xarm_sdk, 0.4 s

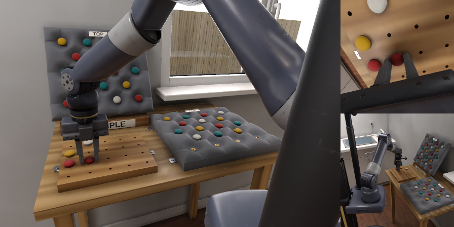R 308 484 16, 0 1 -100, 37 -93 -1, 29. Base. Camera -195 273 359, 93 -2 -37, -1 -100 5
arm.set_servo_cartesian([308.5, 483.5, 15.8, -179.6, -0.2, 21.5])
arm.set_gripper_position(221)
base.move(0.0, 0.0, 0.0)

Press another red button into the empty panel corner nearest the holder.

arm.set_servo_cartesian([309.2, 483.6, 30.8, -179.6, -0.2, 21.5])
arm.set_gripper_position(162)
base.move(0.1, -0.1, 0.0)
